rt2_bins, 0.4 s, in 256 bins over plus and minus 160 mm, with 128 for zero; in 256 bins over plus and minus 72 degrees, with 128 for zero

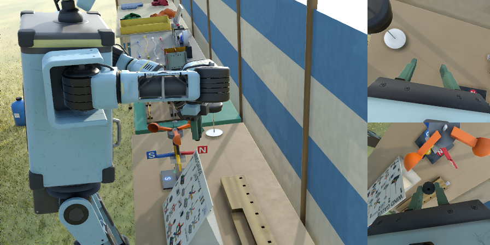R 372 2 943, 1 -1 -100, 60 80 0, 30. L 476 308 823, 49 -10 -87, -17 -98 2, 60. Base. Camera -43 -1413 1644, 23 88 -41, 96 -28 -7

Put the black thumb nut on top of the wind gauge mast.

0 98 188 141 128 128 149 204 128 128 128 128 128 128 117 128 128 128
